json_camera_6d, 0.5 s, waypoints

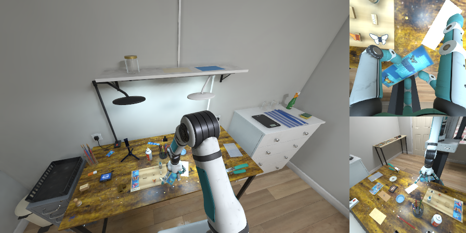R 7 422 860, 4 82 57, 83 29 -48, 50, tips 0 -33 135, 108 -35 134, 19 27 134, -20 27 135, -108 -35 134. Base. Camera 943, 0 -83 -56
{"arm": {"position": [0.007, 0.422, 0.860], "rotation": [0.556, -0.489, 0.672, 0.830, 0.286, -0.479], "gripper": 0.050, "thumb": [0.000, -0.033, 0.135], "index": [0.108, -0.035, 0.134], "middle": [0.019, 0.027, 0.134], "ring": [-0.020, 0.027, 0.135], "little": [-0.108, -0.035, 0.134]}, "base": [0.000, 0.000, 0.000]}

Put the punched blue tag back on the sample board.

{"arm": {"position": [-0.191, 0.428, 0.912], "rotation": [0.120, -0.554, 0.823, 0.993, 0.061, -0.104], "gripper": 0.050, "thumb": [0.000, -0.033, 0.135], "index": [0.108, -0.035, 0.134], "middle": [0.019, 0.026, 0.135], "ring": [-0.020, 0.026, 0.135], "little": [-0.107, -0.035, 0.135]}, "base": [0.000, 0.000, 0.000]}
